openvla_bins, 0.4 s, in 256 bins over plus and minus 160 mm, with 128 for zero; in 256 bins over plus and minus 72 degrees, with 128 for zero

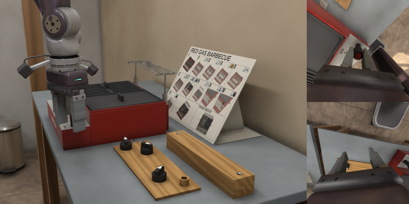R -192 46 810, 1 96 27, -70 -19 69, 64. L -250 23 1099, 1 96 27, -65 21 -73, 28. Base. Camera 439, -2 -96 -27

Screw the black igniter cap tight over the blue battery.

128 128 128 128 128 128 174 128 136 130 128 128 128 0 128 128 128
